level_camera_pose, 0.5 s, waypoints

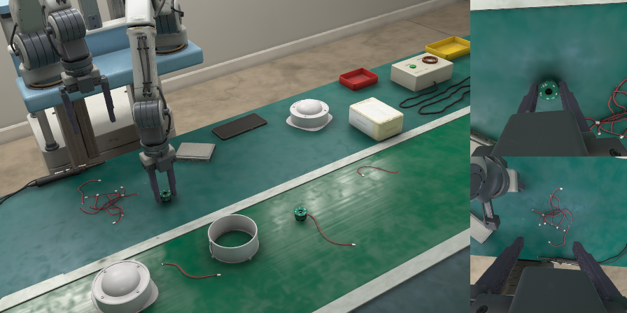R -393 597 1068, 0 100 0, -88 0 -48, 80. L -248 811 1042, 0 100 0, -85 0 -53, 34. Camera 833, -5 56 83, 100 8 0
R402649517500600500412500452080 L438703511500600500415500447034

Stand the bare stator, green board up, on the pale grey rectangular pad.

L443687529500600500415500447024
